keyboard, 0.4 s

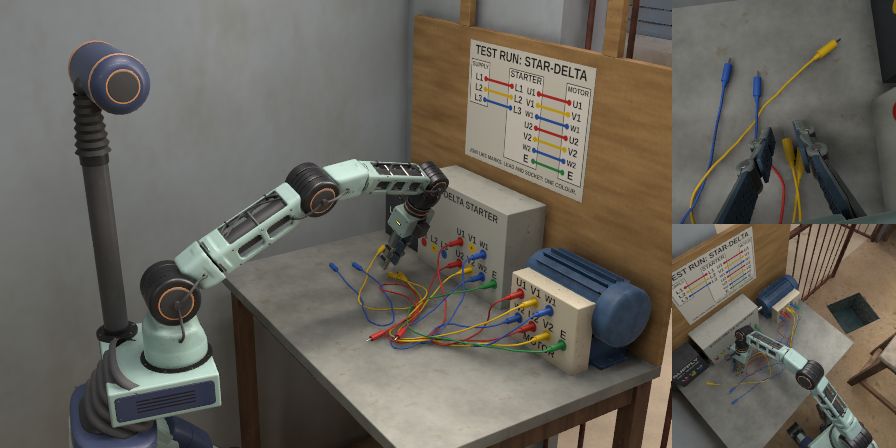R 131 897 1918, -31 89 33, 73 0 68, 29. Base. Camera 949, 0 38 92, 100 1 0

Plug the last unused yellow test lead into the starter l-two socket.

> d1 f20 s1
